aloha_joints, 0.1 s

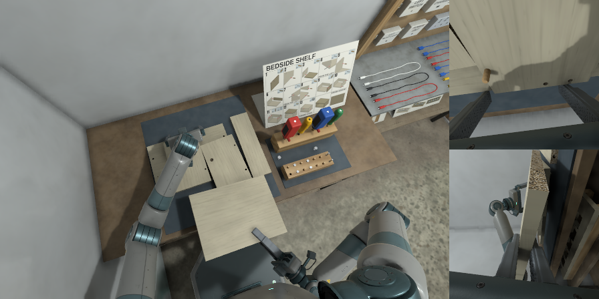R joints 17 46 -122 129 -99 -85 20, 246 -108 947, 88 47 2, -7 17 -98, 18. L joints 37 6 -43 87 4 -83 44, 741 35 888, 59 0 -80, -1 100 -1, 128. Torso joints 821. Base. Camera 284 -2 1810, 33 -11 -94, -31 -95 0
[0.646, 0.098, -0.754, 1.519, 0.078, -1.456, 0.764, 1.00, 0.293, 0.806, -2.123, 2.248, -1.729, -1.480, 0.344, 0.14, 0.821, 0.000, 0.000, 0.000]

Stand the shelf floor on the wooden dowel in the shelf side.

[0.624, 0.109, -0.762, 1.556, 0.083, -1.491, 0.762, 1.00, 0.343, 0.860, -2.117, 2.234, -1.818, -1.544, 0.686, 0.00, 0.821, 0.000, 0.000, 0.000]
